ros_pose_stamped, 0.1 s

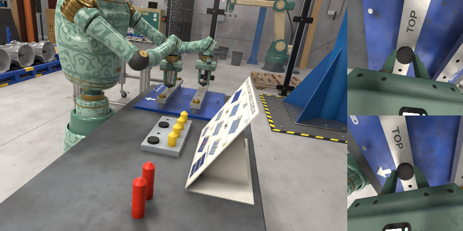R 417 73 111, 0 0 -100, 100 0 0, 40. L 585 215 112, -1 0 -100, -100 0 1, 40. Base. Camera 706 -1247 464, -17 91 -37, 97 22 9
right_pose: {position: {x: 0.4170, y: 0.0729, z: 0.1114}, orientation: {x: -0.708, y: -0.706, z: 0.001, w: 0.002}}
right_gripper: {position: 0.0405}
left_pose: {position: {x: 0.5854, y: 0.2148, z: 0.1118}, orientation: {x: 0.707, y: -0.707, z: -0.002, w: 0.002}}
left_gripper: {position: 0.0405}
base: {forward: 0.0000, left: 0.0000, turn_left: 0.000}

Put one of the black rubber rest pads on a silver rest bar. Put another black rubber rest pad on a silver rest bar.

right_pose: {position: {x: 0.4167, y: 0.0725, z: 0.1065}, orientation: {x: -0.709, y: -0.706, z: -0.002, w: 0.000}}
right_gripper: {position: 0.0305}
left_pose: {position: {x: 0.5851, y: 0.2145, z: 0.1075}, orientation: {x: 0.707, y: -0.707, z: 0.000, w: 0.001}}
left_gripper: {position: 0.0305}
